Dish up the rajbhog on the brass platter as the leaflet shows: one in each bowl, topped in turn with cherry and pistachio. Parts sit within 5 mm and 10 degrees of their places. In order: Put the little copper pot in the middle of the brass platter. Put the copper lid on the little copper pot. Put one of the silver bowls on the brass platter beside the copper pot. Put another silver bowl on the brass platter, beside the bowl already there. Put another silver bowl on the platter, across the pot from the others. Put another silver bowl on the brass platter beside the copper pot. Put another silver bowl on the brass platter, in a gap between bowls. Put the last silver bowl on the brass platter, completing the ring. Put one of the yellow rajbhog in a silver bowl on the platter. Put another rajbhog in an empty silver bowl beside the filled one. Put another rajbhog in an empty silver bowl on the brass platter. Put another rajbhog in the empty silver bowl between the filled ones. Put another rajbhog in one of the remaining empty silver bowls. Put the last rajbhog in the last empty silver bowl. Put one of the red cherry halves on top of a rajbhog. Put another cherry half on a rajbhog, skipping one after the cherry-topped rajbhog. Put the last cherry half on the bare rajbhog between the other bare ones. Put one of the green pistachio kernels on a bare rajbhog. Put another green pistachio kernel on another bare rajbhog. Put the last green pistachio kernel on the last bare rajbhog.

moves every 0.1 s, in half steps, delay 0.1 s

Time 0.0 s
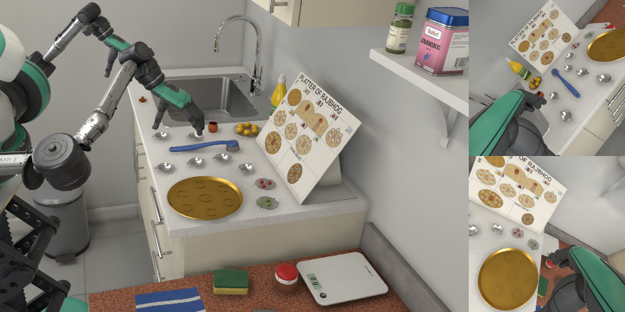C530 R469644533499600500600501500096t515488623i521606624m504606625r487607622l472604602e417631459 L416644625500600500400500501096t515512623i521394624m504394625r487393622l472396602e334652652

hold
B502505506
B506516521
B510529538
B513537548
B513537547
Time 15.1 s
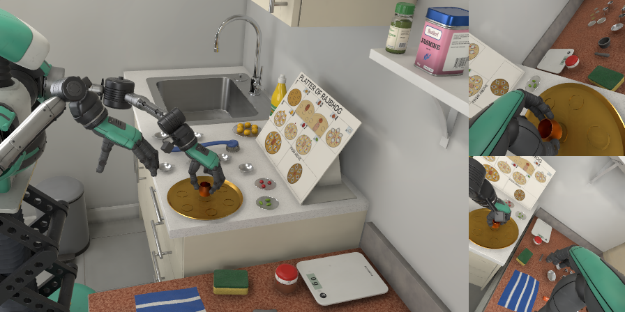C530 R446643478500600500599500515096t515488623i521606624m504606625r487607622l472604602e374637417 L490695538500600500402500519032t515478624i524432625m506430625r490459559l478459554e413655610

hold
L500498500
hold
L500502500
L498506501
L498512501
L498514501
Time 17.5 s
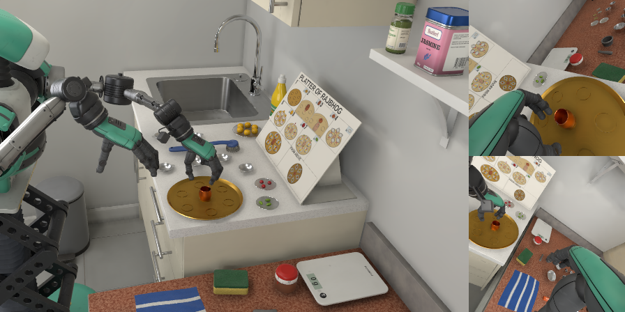C530 R446644478500600500599500515096t515488623i521606624m504606625r487607622l472604602e374637417 L484691550501600500402501519048t515484624i524422626m506422625r490459563l478459557e409655626

L451502608r500500502l500500501e446502599
L451502608
L453502608r500501501l501501501
L453502608
L453502610r500501501
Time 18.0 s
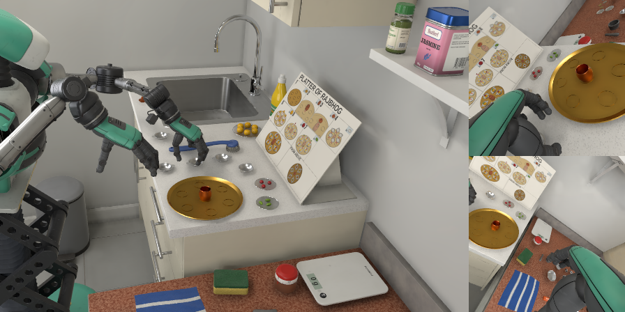C530 R446644478500600500599500515096t515488623i521606624m504606625r487607622l472604602e374637417 L472691577501600500402501518048t515484624i523421626m506422625r490459565l478460558e393656650

L451502610l500501501
L451502610e409482565
L451502608e406476557
L453502608l501500500e405474547
L453502608
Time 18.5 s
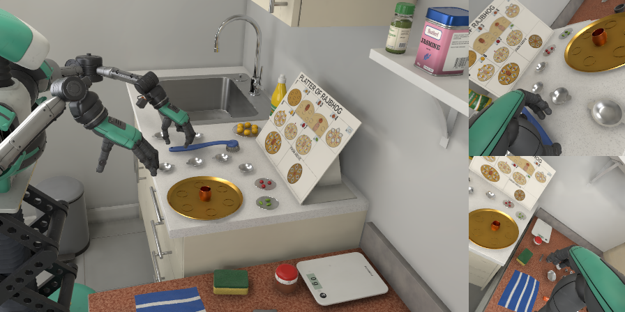C530 R446644478500600500599500515096t515488623i521606624m504606625r487607622l472604602e374637417 L461692603501600500402501519048t515484624i523421626m506422625r490460566l478461559e374653664

L453500608
L453502608499500502500
L453502608
L453502608
L452502606
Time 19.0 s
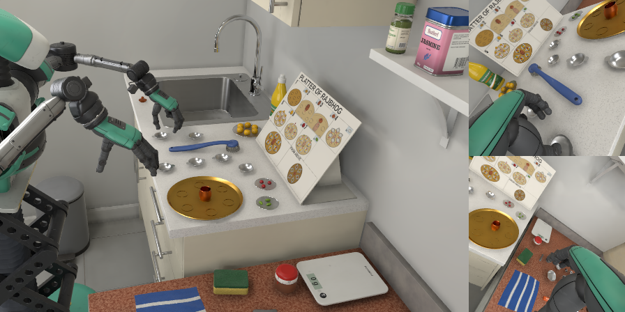C530 R446644478500600500599500515096t515488623i521606624m504606625r487607622l472604602e374637417 L448692633500600500402500519048t515484624i523421626m506422625r490460566l479461559e344644671

L452502606
L453500608
L453502608
L453502608
L453502608e460490491
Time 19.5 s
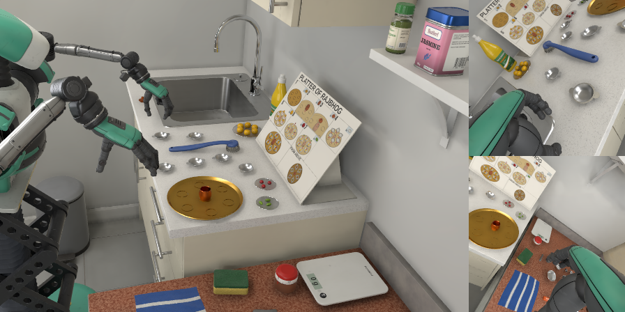C530 R446643478500600500599500515096t515488623i521606624m504606625r487607622l472604602e374637417 L437692658501600500402501518048t515484624i523421626m506422625r490460566l479461559e330638670

L453502608
L452502606
L452502606501502502500
L453502608
L455502607
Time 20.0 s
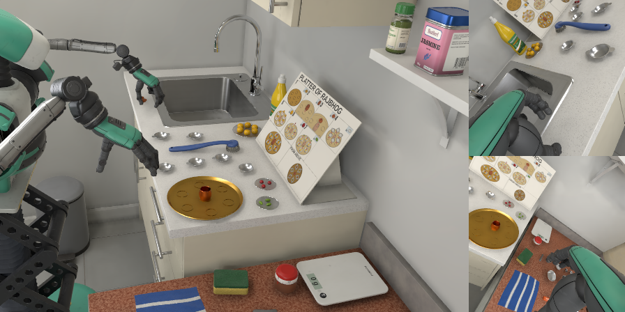C530 R446643478500600500599500515096t515488623i521606624m504606625r487607622l472604602e374637417 L424693688500600500402500519048t515484624i523421626m506422625r490460566l479461559e322636668

L455506603
L461508587
L469510570
L480510546
L489508526
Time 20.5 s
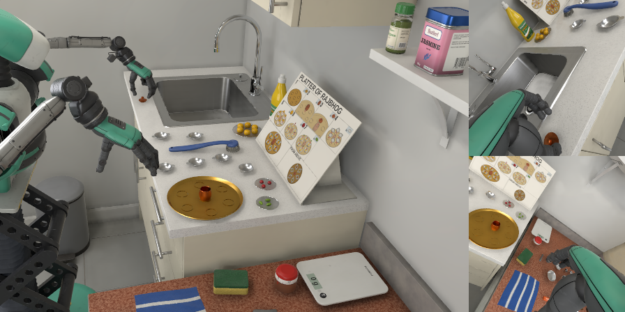C530 R446643478500600500599500515096t515488623i521606624m504606625r487607622l472604602e374637417 L414694710500600500402500519048t515484624i523421626m506422625r490460566l479461559e324637669

L495504512
hold
hold
hold
L502504501t500495500i500505500m500505500
L505508503
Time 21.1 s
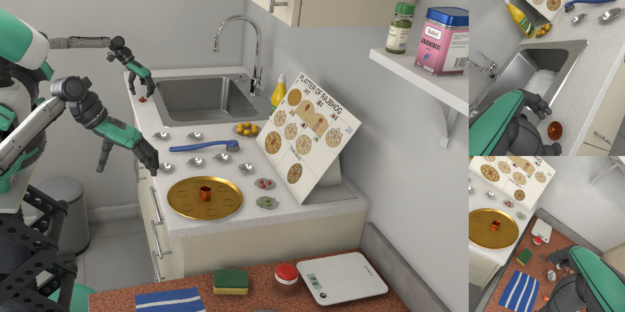C530 R446643478500600500599500515096t515488623i521606624m504606625r487607622l472604602e374637417 L413696713500600500402500519046t515483624i523423626m506423625r490460566l479461559e326638670

L505512503498500501500t500495500i500505500m500505500
L503510503t500496500i500506500m500505500
L502510501t500496500i500505500m500505500
L502508501t500496500i500506500m500505500
L501506502t500496500i500506500m500505500
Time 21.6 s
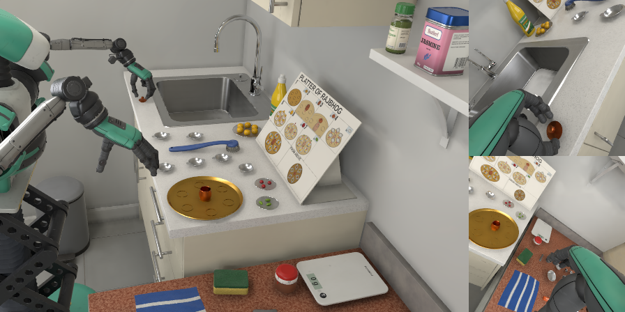C530 R446643478500600500599500515096t515488623i521606624m504606625r487607622l472604602e374637417 L414698714500600499402500519031t515477624i523431626m506431625r490460566l479461559e327638670

L500506500t500496500i500506500m500505500
Lt500496500i500506500m500505500
L500504500t500496500i500506500m500505500
L500500500t500495500i500506500m500506500
L500500500t500495500i500506500m500506500
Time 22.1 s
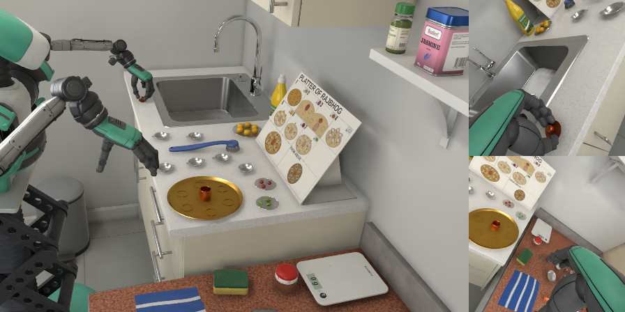C530 R446643478500600500599500515096t515488623i521606624m504606625r487607622l472604602e374637417 L414699714500600499402500519015t515470624i523441626m506440626r490460566l479461559e328639670

Lt500495500i500506500m500506500
Lt500495500i500506500m500506500
Lt500495500m500506500
Lt500497499i500503499m500501499
Lt500493498i499504498m500501498r500500497l500500498
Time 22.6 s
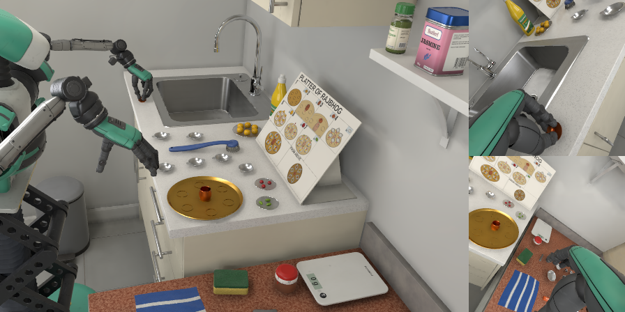C530 R446643478500600500599500515096t515488623i521606624m504606625r487607622l472604602e374637417 L414699714500600500402500519005t515467625i524448626m506446626r490460566l479461559e328639670

Li499503498
L500496500t500492498i499505499m500505499r500500497l500500497
L500490500t501492498m500505499r500500497
L500482500l501499498
L500480500
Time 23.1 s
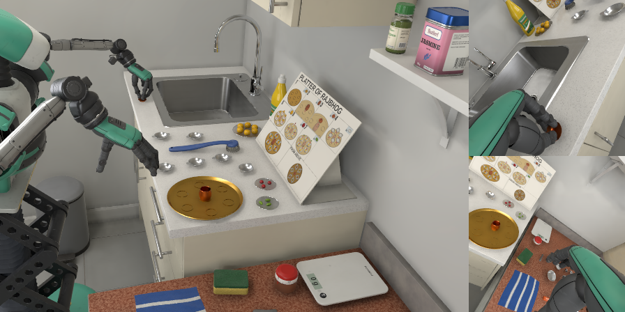C530 R446643478500600500599500515096t515488623i521606624m504606625r487607622l472604602e374637417 L414698714500600500402500519003t515465625i524449626m506446626r490460562l479461556e328639670

L500486500r500499498l500499498
hold
L500498500
hold
L499498498
L505490488
L513482473
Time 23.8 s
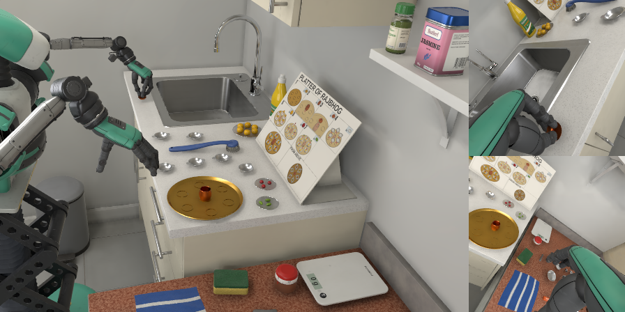C530 R446643478500600500599500515096t515488623i521606624m504606625r487607622l472604602e374637417 L414696714500600500402500519003t515465625i524449626m506446626r490459560l478459554e327638670

L523480445
L533486421
L542490402
L546492395
L547494392
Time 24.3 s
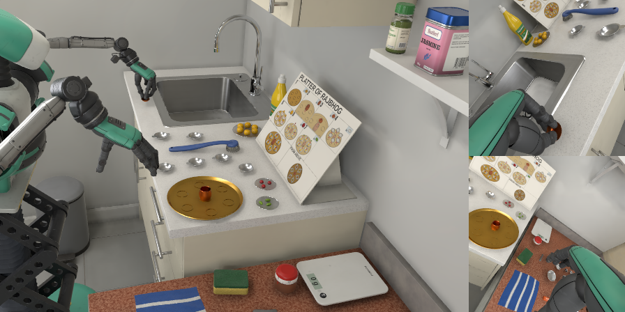C530 R446643478500600500599500515096t515488623i521606624m504606625r487607622l472604602e374637417 L422692696500600500402500519003t515465625i524449626m506446626r490459560l478459554e324636669

L547496390
L547496390
L547494392
L547494392t502492498i499503499m500505498r500499499
L547494392501498498500
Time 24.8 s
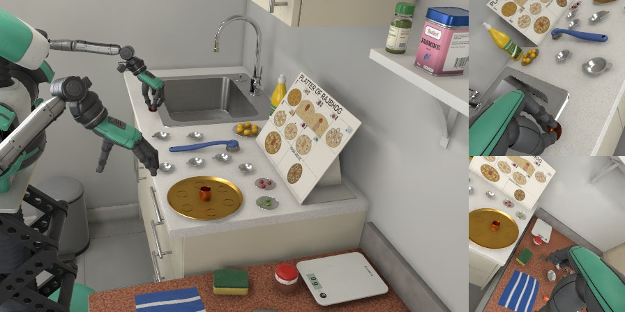C530 R446643478500600500599500515096t515488623i521606624m504606625r487607622l472604602e374637417 L433691671499600500402500519003t515465625i524449626m506446626r490459560l478459554e327636670

L547496392
L547496392
L547494392
L547494392e577532500
L547494392e582526496
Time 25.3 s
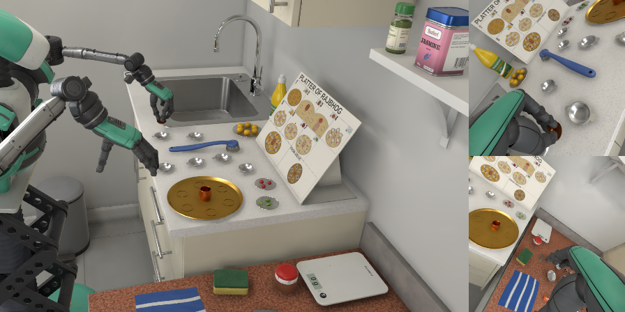C530 R446643478500600500599500515096t515488623i521606624m504606625r487607622l472604602e374637417 L445690643500600500402500519003t516466625i524449626m507447626r490459559l478459554e341643672

L547494390e592526487
L547496392e593528483
L547496392
L545498393
L547494390
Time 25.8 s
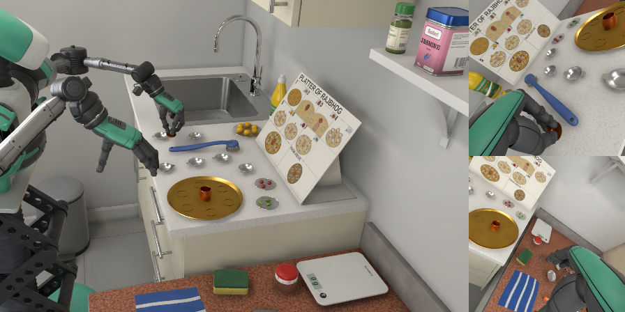C530 R446644478500600500599500515096t515488623i521606624m504606625r487607622l472604602e374637417 L457690615500600500402500518003t516466625i524449626m507447626r490458559l478459554e364650668

L547494392
L547494390
L545494391501500498500
L545494393e583500427
L545494393e577496423
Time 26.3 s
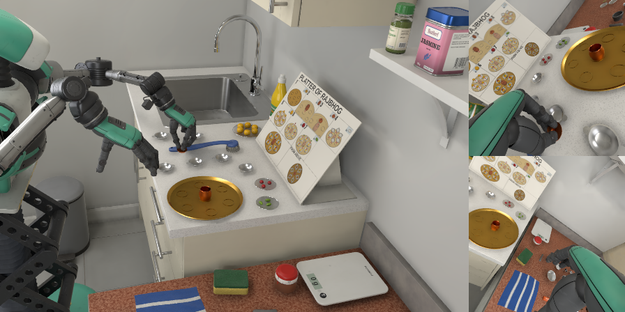C530 R446643478500600500599500515096t515488623i521606624m504606625r487607622l472604602e374637417 L469688587499600500402500519003t516466625i524449626m507447626r490458559l478459554e389655654

L547496392e573494416
L545498391
L547494392
L545496393
L545498399
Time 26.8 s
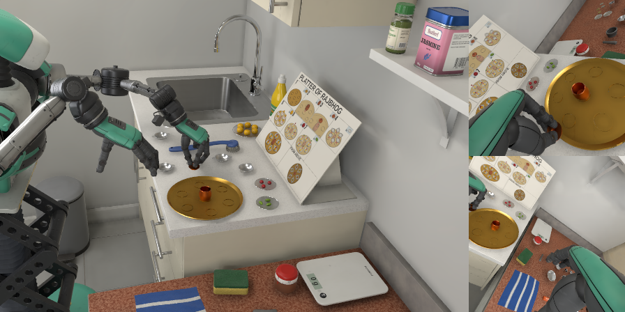C530 R446644478500600500599500515096t515488623i521606624m504606625r487607622l472604602e374637417 L482687557499600500402499519003t516466625i524449626m507447626r490458559l478459554e409653626

L537502414
L529504435e518490434
L518508461
L509508483
L503508495
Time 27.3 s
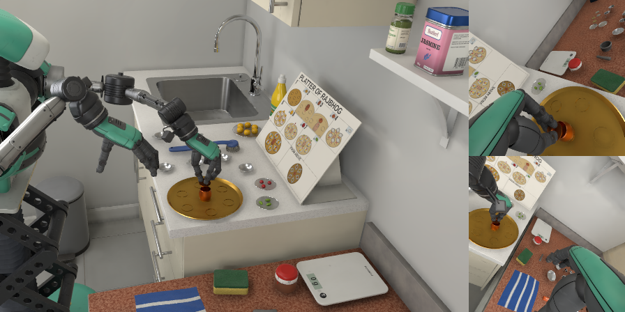C530 R446643478500600500599500515096t515488623i521606624m504606625r487607622l472604602e374637417 L490688539499600500402499519003t516466625i524449626m507447626r490458559l478459554e414651611

hold
hold
hold
L498502501
L498504501
L498508501
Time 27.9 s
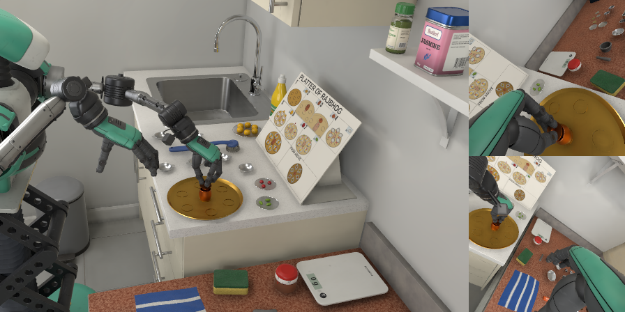C530 R446644478500600500599500515096t515488623i521606624m504606625r487607622l472604602e374637417 L490689538500600500402500519003t516466625i524449626m507447626r490458559l478459554e414652610

L500512500
L500512500
hold
hold
hold
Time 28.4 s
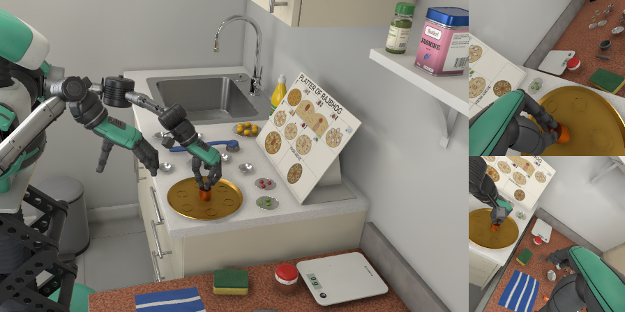C530 R446644478500600500599500515096t515488623i521606624m504606625r487607622l472604602e374637417 L490692538500600500402500519003t516466625i524449626m507447626r490458559l478459554e414653610

Lt500496499i500501500m499502499
Lt501500500i500499500m500501500
L500498500t500501500m500499500
Lt500502500i499499500m500498500
Lt500502500i500498500m500497500
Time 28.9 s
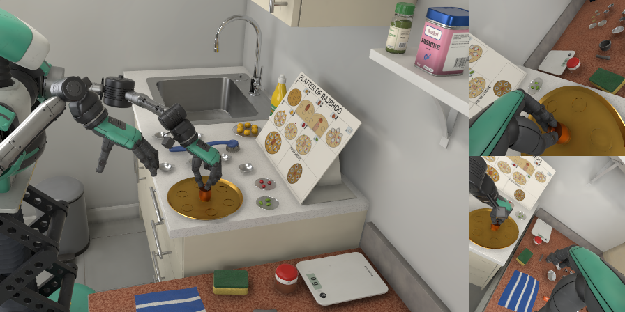C530 R446644478500600500599500515096t515488623i521606624m504606625r487607622l472604602e374637417 L490692538500600500402500519007t517468625i524447626m507445626r490458559l478459554e414653610

L498496501t500503500i500497500m500497500
L498486501t499507499i500488500m500491499r500500502l500500502
L497478505t499511499i500484500m500487499r500500503l501502503
L490478522500506500500t499514499i499485499m500484499r500500504
L480482544500512500500t499516500i500483499m500483500l501501503
